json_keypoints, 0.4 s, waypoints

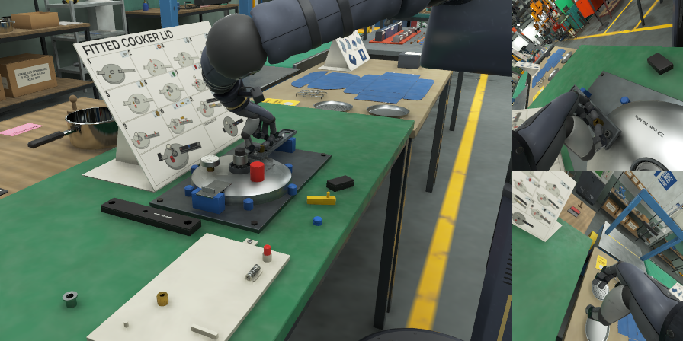R 419 -436 312, 0 0 -100, 100 0 0, 40, tips 15 19 124, 24 75 125, 6 74 125, -10 40 66, -21 39 60. L 467 135 54, 0 0 -100, 22 98 0, 3, tips 18 -34 106, 18 -59 108, 7 -45 63, -10 -43 56, -22 -42 51. Camera -139 1004 457, 53 -75 -39, -82 -58 -1
{"right": {"points": [418.5, -436.1, 431.8, 389.0, -436.1, 311.6, 449.2, -436.1, 311.9], "thumb": [15.0, 19.2, 124.3], "index": [24.0, 74.5, 125.5], "middle": [5.8, 74.2, 125.2], "ring": [-9.6, 40.0, 65.9], "little": [-21.1, 38.8, 59.7]}, "left": {"points": [466.3, 134.6, 173.8, 469.1, 146.1, 53.8, 464.0, 123.4, 53.8], "thumb": [18.3, -33.8, 105.6], "index": [18.5, -59.5, 107.8], "middle": [6.6, -44.6, 62.8], "ring": [-10.0, -43.3, 55.7], "little": [-21.9, -41.9, 50.8]}}

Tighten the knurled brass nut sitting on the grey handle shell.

{"right": {"points": [419.5, -436.2, 431.6, 389.1, -436.4, 311.6, 449.8, -435.7, 311.6], "thumb": [15.2, 18.8, 124.3], "ring": [-9.7, 40.0, 65.4], "little": [-20.8, 38.8, 59.7]}, "left": {"points": [464.2, 134.6, 173.0, 473.0, 138.7, 53.0, 455.3, 129.3, 53.1], "thumb": [18.3, -39.8, 102.5], "index": [19.3, -51.1, 103.7], "middle": [6.6, -44.4, 63.4], "ring": [-10.3, -42.8, 55.9], "little": [-21.5, -41.9, 50.8]}}
